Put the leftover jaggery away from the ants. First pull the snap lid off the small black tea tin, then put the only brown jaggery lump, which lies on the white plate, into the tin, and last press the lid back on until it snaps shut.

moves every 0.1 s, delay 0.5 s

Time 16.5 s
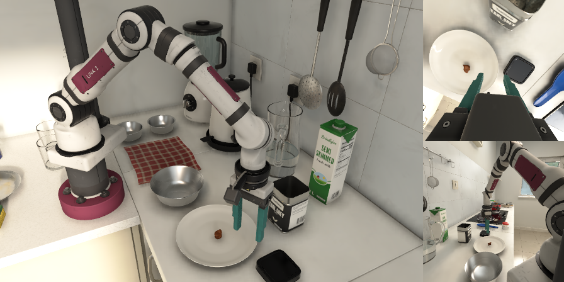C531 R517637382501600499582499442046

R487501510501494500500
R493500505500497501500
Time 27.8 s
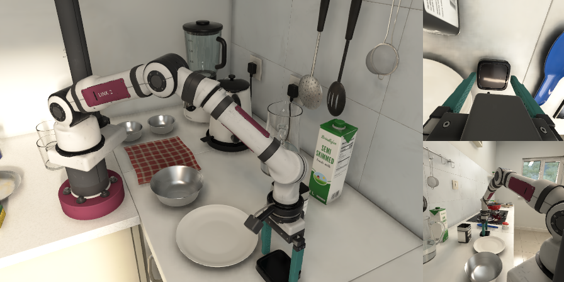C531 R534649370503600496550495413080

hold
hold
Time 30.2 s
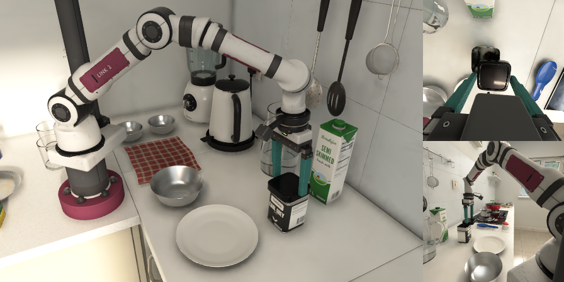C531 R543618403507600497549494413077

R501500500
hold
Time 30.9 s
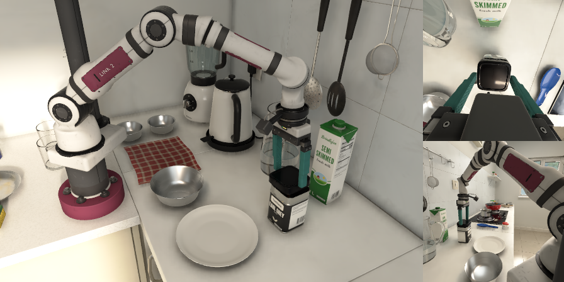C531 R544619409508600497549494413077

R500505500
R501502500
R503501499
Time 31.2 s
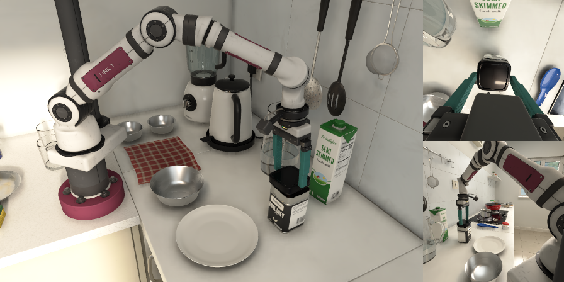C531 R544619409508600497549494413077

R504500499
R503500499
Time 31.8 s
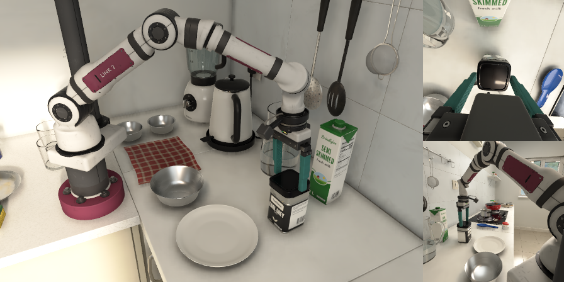C531 R545621409508600497549494413077

R500503500
R499504501500500501500
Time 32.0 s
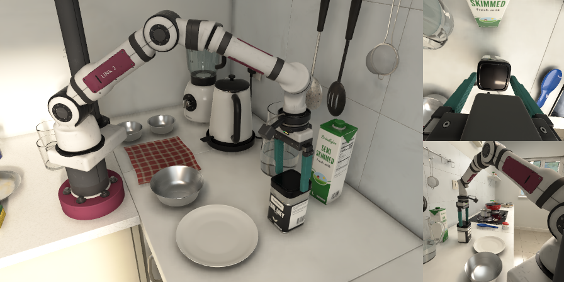C531 R546621409508600497549494413077

hold
hold
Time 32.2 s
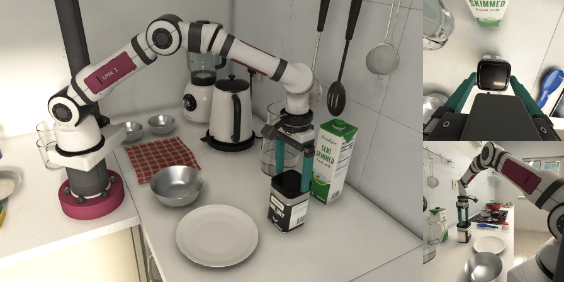C531 R546622409505600499549496413077

R500500500
hold
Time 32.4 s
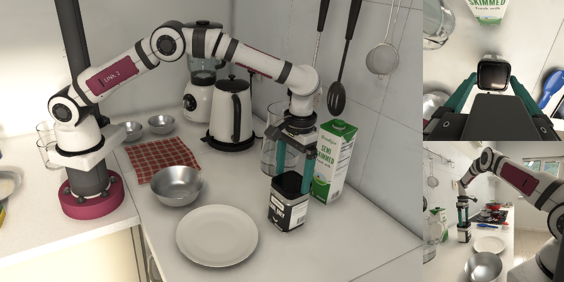C531 R546622409501600500550499414077

hold
R500503500
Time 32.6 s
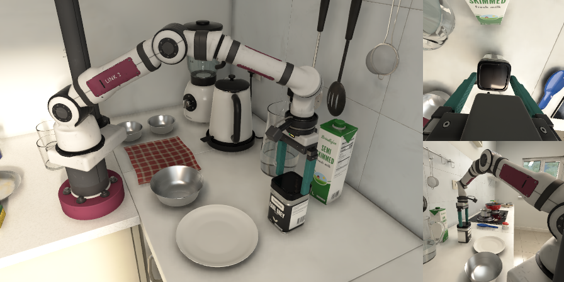C531 R546623409500600500550500414077

R499506500
R499508500
R500508500
R500509500
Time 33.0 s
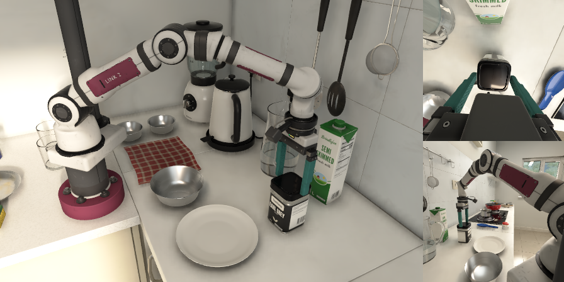C531 R546624409500600500550500414077

R500511500
hold
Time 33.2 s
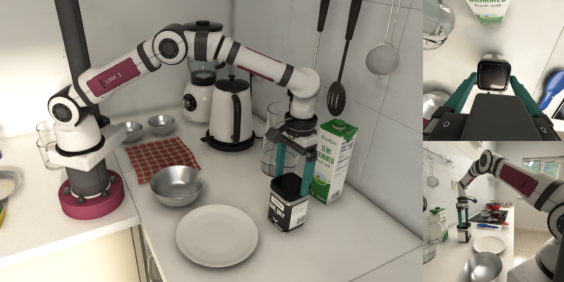C531 R546624409500600500550500414077

hold
R500505500
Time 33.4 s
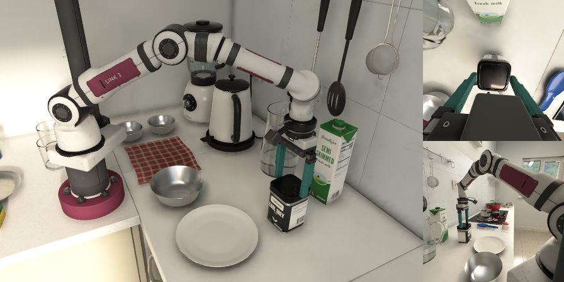C531 R546625409500600500550500414077

R500501500
R500497500
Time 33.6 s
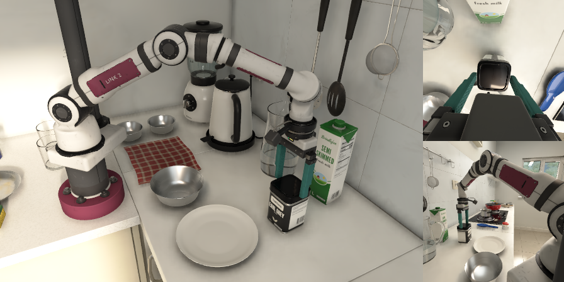C531 R546625409500600500550500414077

R500495500
R500495500
R500497500
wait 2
R500502500
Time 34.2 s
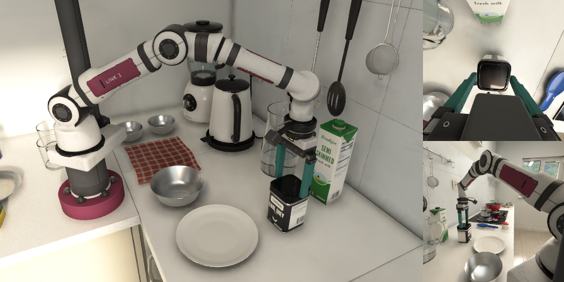C531 R546625409500600500550500414077

R500504500
R500503500
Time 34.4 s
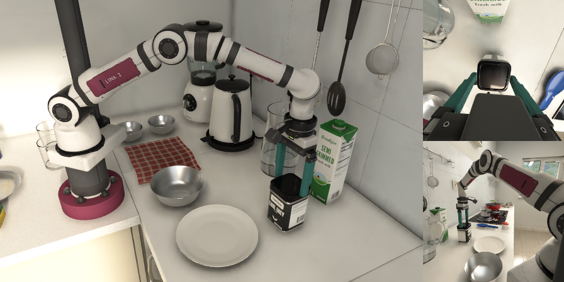C531 R546624409500600500550500414077

R500501500500500500510
R500501500
R500500500
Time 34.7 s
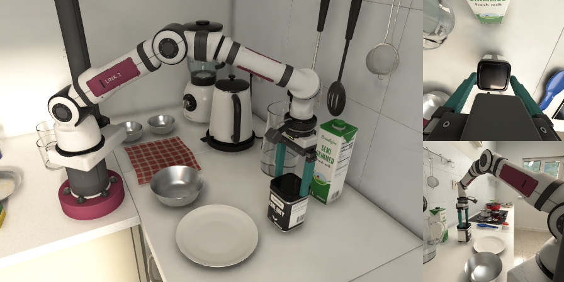C531 R546624409500600500550500414077

R499496500
R499490500
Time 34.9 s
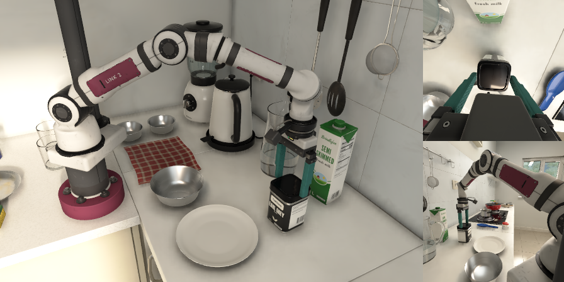C531 R546625409500600500550500414077

R498480501
R495471501
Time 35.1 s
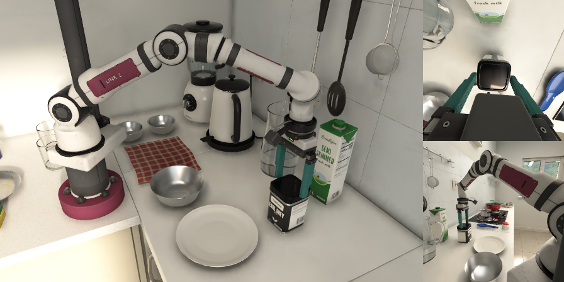C531 R546625409500600500550500414077

R486466502
R478465503
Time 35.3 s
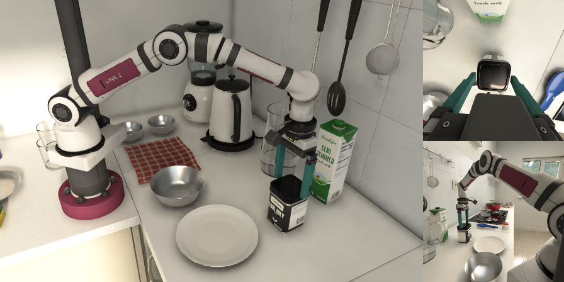C531 R546625409500600500550500414080

R475468504
R476474504
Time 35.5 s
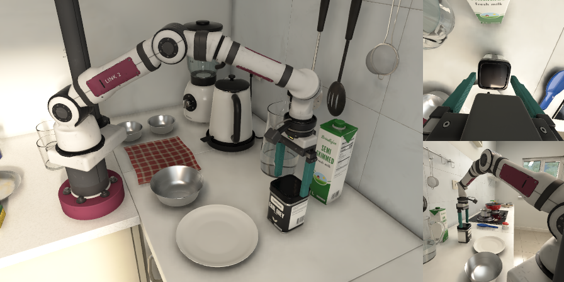C531 R545624409500600500550500414080

R481483503
R488490502
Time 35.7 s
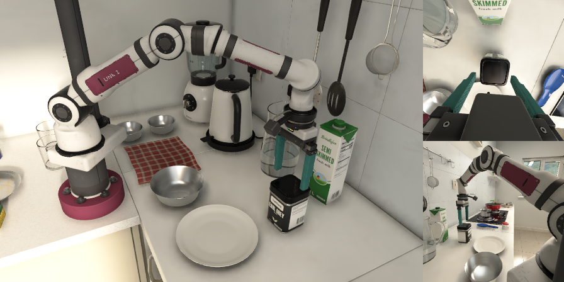C531 R545618409501600500550500414080

R494495501
hold
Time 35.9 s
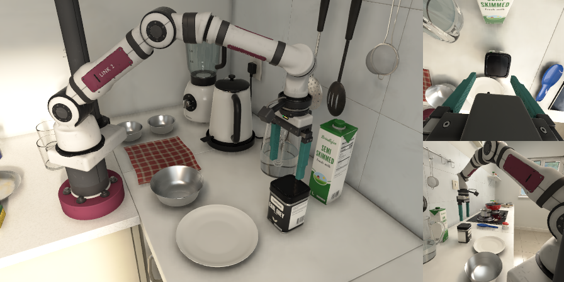C531 R540611410501600500550499414080

hold
hold
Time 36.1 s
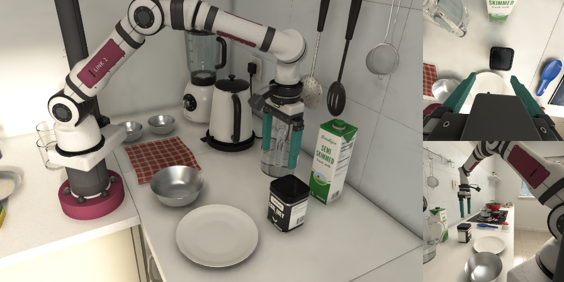C531 R535605410501600500550499414080

hold
hold
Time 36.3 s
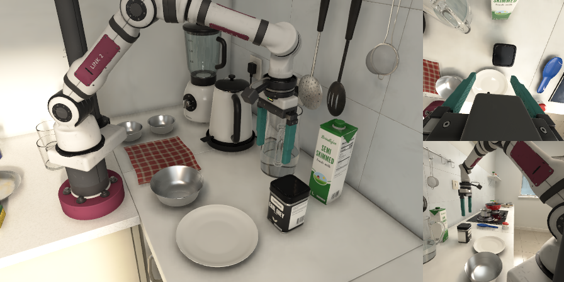C531 R533602411501600500550499414080

hold
hold
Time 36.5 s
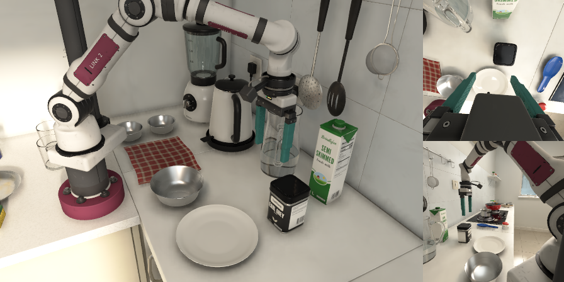C531 R532602411501600500550500414080

hold
hold
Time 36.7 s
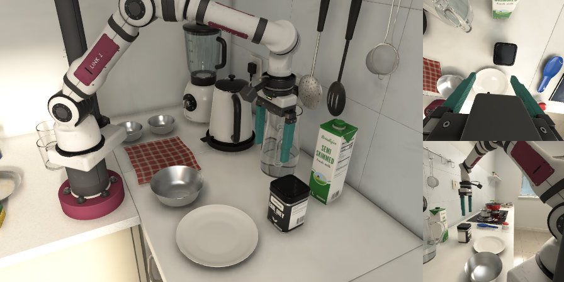C531 R532602411500600500550500414080

hold
hold
